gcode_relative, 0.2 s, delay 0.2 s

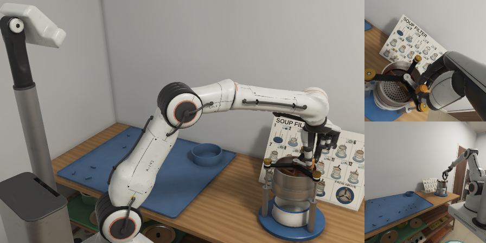R 719 -223 298, -1 -1 -100, 98 22 -1, 15, tips 22 46 176, 34 83 178, 9 82 177, -14 61 79, -31 60 72. Base. Camera -442 -795 1036, 63 65 -42, 71 -71 -4

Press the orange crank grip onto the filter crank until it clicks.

G91 G1 X4.4 Y0.7 Z0.6 A-0.3 B0.1 C4.8 S0.3
